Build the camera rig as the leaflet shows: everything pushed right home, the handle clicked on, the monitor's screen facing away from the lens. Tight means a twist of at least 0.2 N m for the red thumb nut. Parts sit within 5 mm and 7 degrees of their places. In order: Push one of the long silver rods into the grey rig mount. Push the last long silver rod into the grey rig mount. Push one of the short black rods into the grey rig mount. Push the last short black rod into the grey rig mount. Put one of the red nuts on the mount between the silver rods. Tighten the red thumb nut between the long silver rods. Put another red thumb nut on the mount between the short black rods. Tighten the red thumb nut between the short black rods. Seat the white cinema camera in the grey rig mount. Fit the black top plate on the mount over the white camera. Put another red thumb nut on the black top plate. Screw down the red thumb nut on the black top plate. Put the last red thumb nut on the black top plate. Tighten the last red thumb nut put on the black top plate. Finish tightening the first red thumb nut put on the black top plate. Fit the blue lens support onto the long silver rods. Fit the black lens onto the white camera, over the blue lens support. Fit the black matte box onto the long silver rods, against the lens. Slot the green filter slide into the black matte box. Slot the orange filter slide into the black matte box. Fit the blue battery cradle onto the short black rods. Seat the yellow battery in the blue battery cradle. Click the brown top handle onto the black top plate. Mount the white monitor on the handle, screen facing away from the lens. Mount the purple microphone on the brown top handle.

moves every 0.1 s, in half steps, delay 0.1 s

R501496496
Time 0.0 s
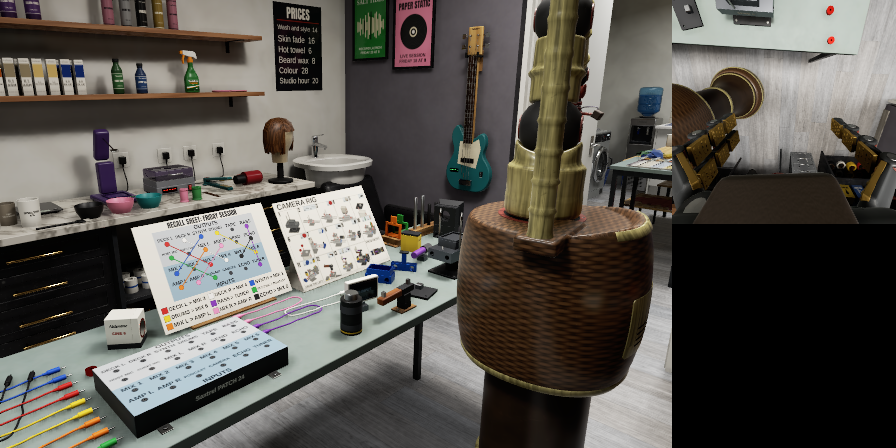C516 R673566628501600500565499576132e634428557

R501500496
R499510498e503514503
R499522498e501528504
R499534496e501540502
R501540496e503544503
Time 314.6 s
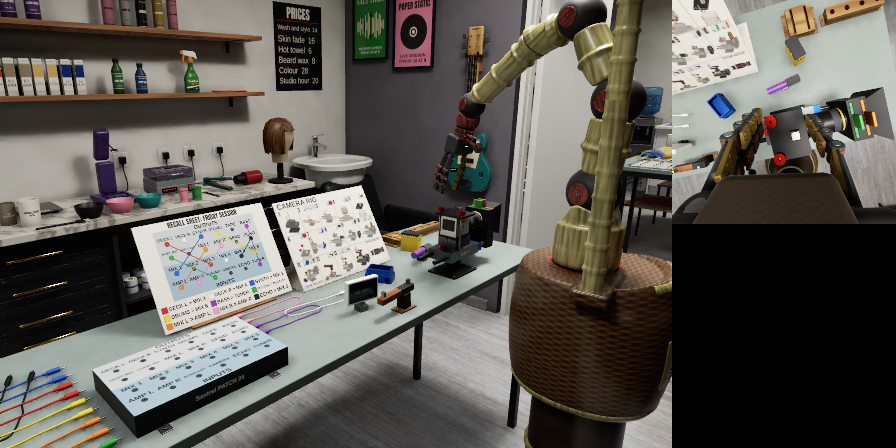C516 R590585663482596520586505551071e648463571

R411502457488528501500
R413508458490528501500
R420524460490526501500
R428538466490526501500
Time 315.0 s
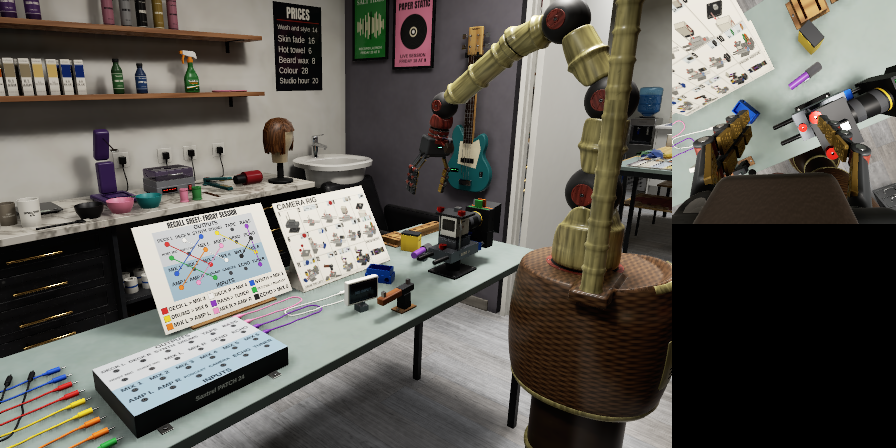C516 R570586653487598516595508531106e639465574

R437558470489528499500
R445572474489528499500
R449582475492526500500
R452584476492526500500
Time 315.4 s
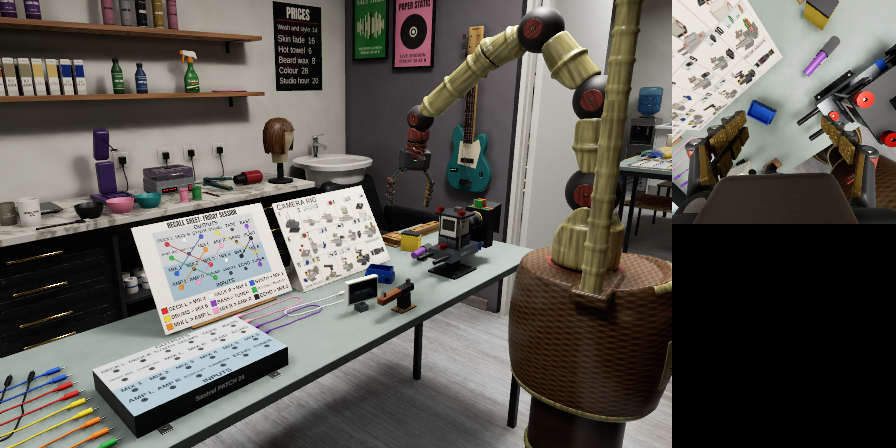C516 R555599646491599511599508510110e626470580

R454584476491528498500
R452584476493528498500
R452582478493526498500
R456578477493526498500
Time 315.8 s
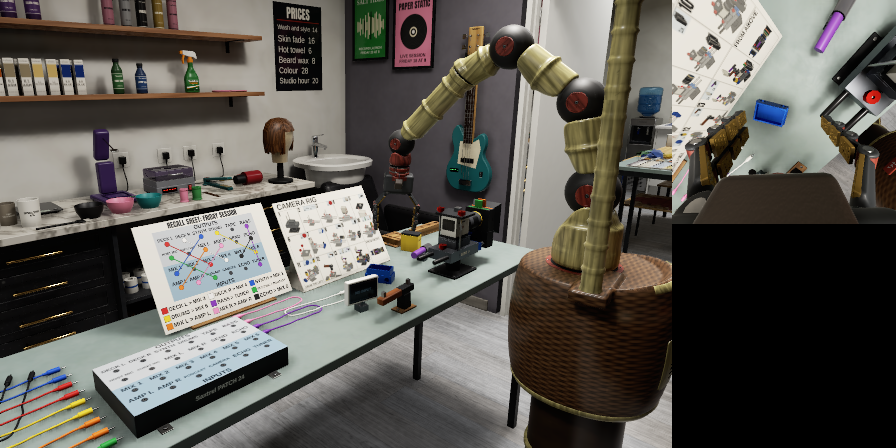C516 R544617641495600506599505489110e612480587

R463574481494524500500
R471568485496522499500
R483554492496518499500
R490540495498512501500
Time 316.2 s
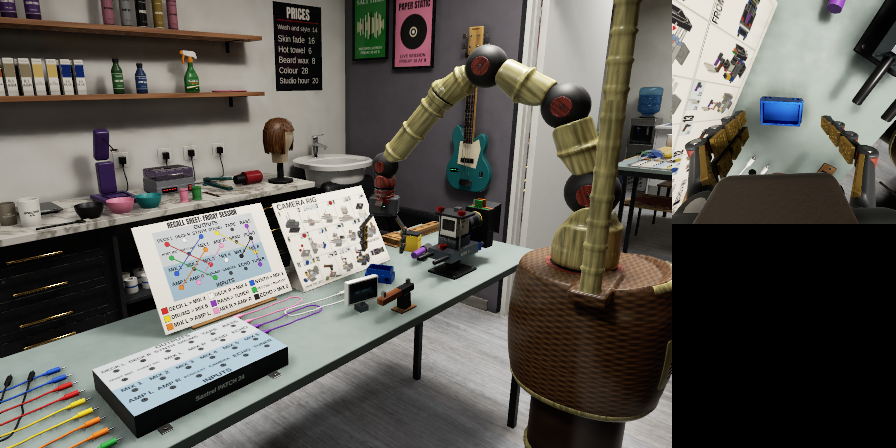C516 R535634637499600502595502470110e599491592

R498524499498508501500
R502512499
R502504501
hold
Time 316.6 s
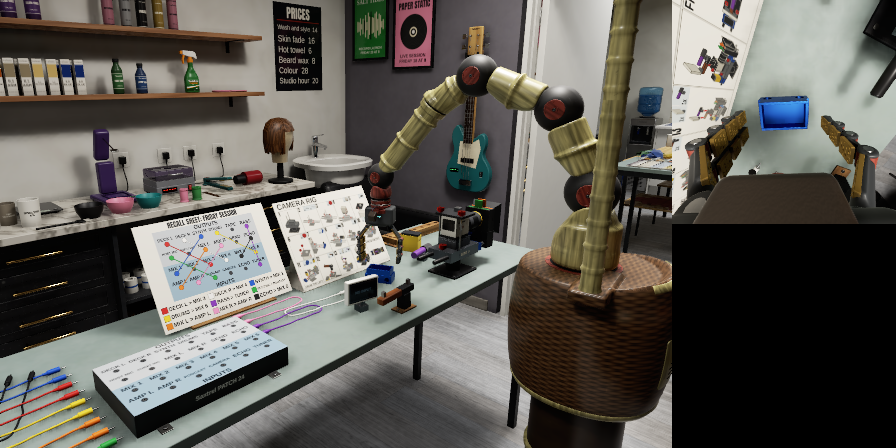C516 R533641636500600501593500464110e595496594

hold
hold
R502496499500502500500
R502498501
R502504501
